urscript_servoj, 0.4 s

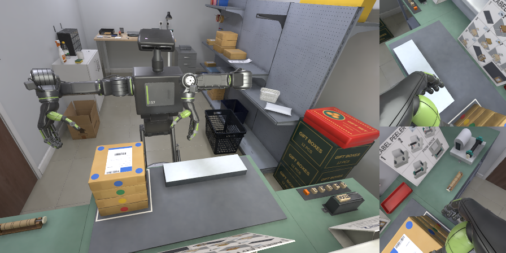R joints 103 82 -72 106 -87 94 -66, 443 -388 1153, 34 65 -68, 28 -76 -59, 80, tips 15 -1 124, 21 94 125, 4 95 125, -13 95 121, -27 96 107. L joints 114 35 -89 119 -89 89 -6, 436 54 1118, 31 -63 -71, -26 -78 57, 80, tips 15 0 124, 21 -95 126, 4 -94 125, -13 -95 122, -28 -96 107. Torso joints 418. Base. Camera 1087 -100 1612, -79 23 -57, 24 97 6
servoj([1.8057, 1.4389, -1.2608, 1.8533, -1.5152, 1.6435, -1.1468]) # right
rq_move(42) # right
set_thumb([0.015, -0.001, 0.124]) # right
set_index([0.021, 0.094, 0.125]) # right
set_middle([0.004, 0.095, 0.125]) # right
set_ring([-0.013, 0.095, 0.121]) # right
set_little([-0.027, 0.096, 0.107]) # right
servoj([1.9967, 0.6134, -1.5603, 2.0787, -1.5590, 1.5478, -0.1133]) # left
rq_move(43) # left
set_thumb([0.015, 0.000, 0.124]) # left
set_index([0.021, -0.095, 0.126]) # left
set_middle([0.004, -0.094, 0.125]) # left
set_ring([-0.013, -0.095, 0.122]) # left
set_little([-0.028, -0.096, 0.107]) # left
set_torso([0.418])
set_base([0.000, 0.000, 0.0000])

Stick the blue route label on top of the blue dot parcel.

servoj([1.8059, 1.4394, -1.2605, 1.8493, -1.5146, 1.6442, -1.1503]) # right
rq_move(43) # right
set_thumb([0.015, -0.001, 0.125]) # right
servoj([1.9188, 0.9112, -1.6219, 2.2050, -1.6341, 1.5208, -0.2830]) # left
set_thumb([0.015, 0.000, 0.125]) # left
set_middle([0.004, -0.094, 0.126]) # left
set_base([0.000, 0.000, 0.0001])
